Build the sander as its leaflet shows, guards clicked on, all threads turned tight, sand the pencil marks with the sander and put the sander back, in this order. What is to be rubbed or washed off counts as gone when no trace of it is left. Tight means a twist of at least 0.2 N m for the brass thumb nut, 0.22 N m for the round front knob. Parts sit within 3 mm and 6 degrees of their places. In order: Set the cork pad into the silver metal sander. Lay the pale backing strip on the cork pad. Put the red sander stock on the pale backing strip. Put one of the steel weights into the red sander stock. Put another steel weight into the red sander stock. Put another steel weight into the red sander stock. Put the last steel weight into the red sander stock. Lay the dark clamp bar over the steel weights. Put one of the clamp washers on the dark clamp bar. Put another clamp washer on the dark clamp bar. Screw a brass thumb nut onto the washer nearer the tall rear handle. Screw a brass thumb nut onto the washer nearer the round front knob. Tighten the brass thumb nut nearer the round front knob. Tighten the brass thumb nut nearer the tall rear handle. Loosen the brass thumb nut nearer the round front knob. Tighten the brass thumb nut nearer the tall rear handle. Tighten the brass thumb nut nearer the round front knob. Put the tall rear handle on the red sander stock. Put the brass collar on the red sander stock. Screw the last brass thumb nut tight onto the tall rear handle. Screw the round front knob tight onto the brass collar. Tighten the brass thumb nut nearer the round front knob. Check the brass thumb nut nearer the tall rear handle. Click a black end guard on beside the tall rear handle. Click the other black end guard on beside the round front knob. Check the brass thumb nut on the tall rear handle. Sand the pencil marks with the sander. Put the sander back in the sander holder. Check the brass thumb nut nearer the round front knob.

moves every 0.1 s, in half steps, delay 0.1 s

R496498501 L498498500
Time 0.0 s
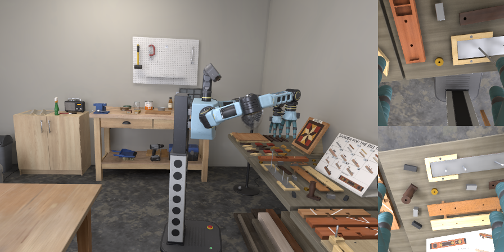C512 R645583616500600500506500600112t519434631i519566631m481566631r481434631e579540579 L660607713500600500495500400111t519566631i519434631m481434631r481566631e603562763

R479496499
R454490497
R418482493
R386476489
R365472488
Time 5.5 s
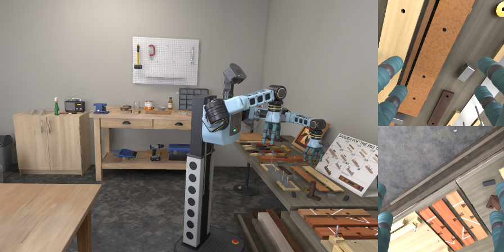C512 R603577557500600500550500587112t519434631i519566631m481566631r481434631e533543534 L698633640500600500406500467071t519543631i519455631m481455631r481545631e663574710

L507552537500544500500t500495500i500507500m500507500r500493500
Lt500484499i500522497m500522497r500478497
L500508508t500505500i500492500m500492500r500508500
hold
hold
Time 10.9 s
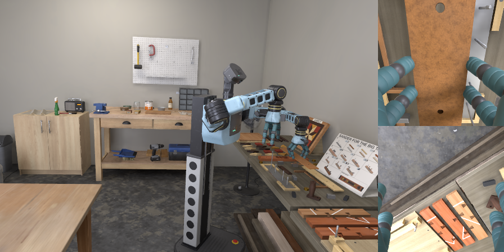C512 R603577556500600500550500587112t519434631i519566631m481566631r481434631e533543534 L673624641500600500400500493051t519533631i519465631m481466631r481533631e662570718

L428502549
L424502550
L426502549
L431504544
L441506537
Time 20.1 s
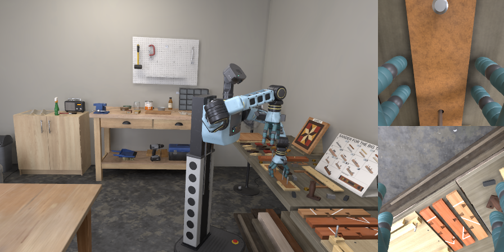C512 R603577557500600500550500587112t519434631i519566631m481566631r481434631e533543535 L653661654500600500400500493070t519543631i519456631m481454631r481544631e657584727

Lm500502500
hold
Lm500502500
Lm500501500
hold
L498498500t500501500i500499500m500499500r500501500
L498490500
L498480500
L500466502
L508458500
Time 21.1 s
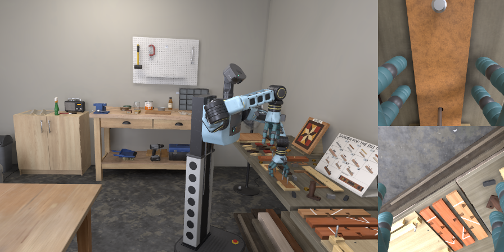C512 R603577557500600500550500587112t519434631i519566631m481566631r481434631e533543535 L653659654500600500400500493071t519544631i519456631m481456631r481544631e657583728

L534456496
L567460490
L611460481
L645458477
L665456476e521482452
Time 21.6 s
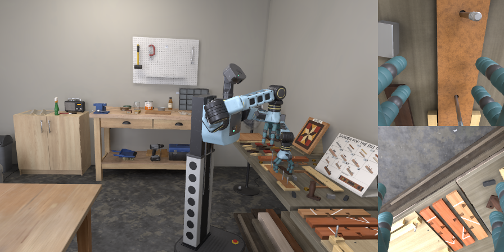C512 R603577557500600500550500587112t519434631i519566631m481566631r481434631e533543535 L664651652499600500400499493072t519544631i519456631m481456631r481544631e658580726

L674456480e524480438
L680456484500498498500
L679456489
L671456493
L652464497
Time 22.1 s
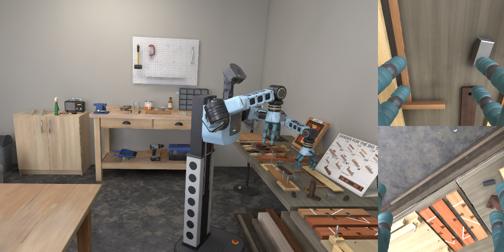C512 R603577557500600500550500587112t519434631i519566631m481566631r481434631e533543535 L699643648498600500400498493072t519544631i519456631m481456631r481544631e662577712

L615486500
L575504502
L539510501
L517508502
L505504503501500496500
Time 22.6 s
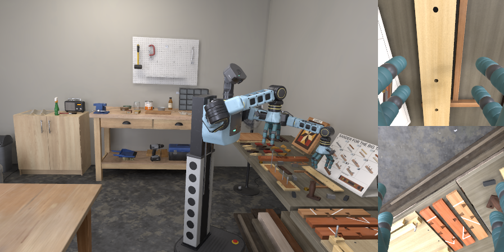C512 R603577557500600500550500587112t519434631i519566631m481566631r481434631e533543534 L718641647499600500400499493072t519544631i519456631m481456631r481544631e663577700

hold
hold
L498526500
L500552500
L500572502
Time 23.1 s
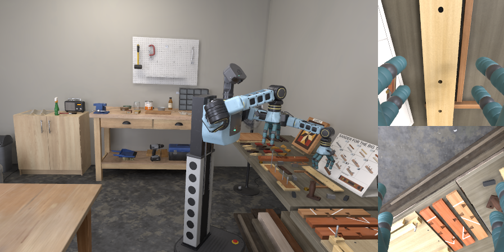C512 R603577557500600500550500587112t519434631i519566631m481566631r481434631e533543534 L719643648500600500400500493072t519544631i519456631m481456631r481544631e663578699

L500578502
L499572502
L499560502
L499538502
hold
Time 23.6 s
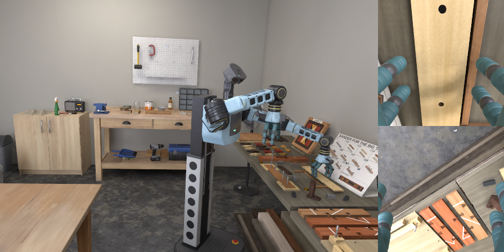C512 R603577557500600500550500587112t519434631i519566631m481566631r481434631e533543534 L719657648500600500400500493072t519544631i519456631m481456631r481544631e661584695

hold
L496500501
hold
hold
hold
